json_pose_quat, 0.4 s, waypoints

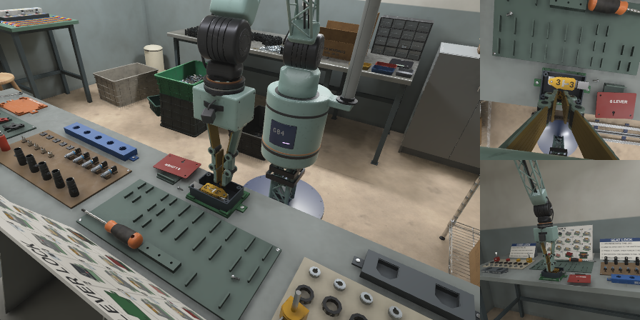R 725 75 917, 0 0 -100, 0 -100 0, 12. Base. Camera 1243 420 1386, -72 -41 -56, -52 85 5
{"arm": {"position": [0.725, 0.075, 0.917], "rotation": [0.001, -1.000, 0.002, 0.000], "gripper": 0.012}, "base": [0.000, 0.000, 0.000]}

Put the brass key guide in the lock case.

{"arm": {"position": [0.725, 0.075, 0.906], "rotation": [0.000, -1.000, 0.006, 0.003], "gripper": 0.007}, "base": [0.000, 0.001, 0.000]}
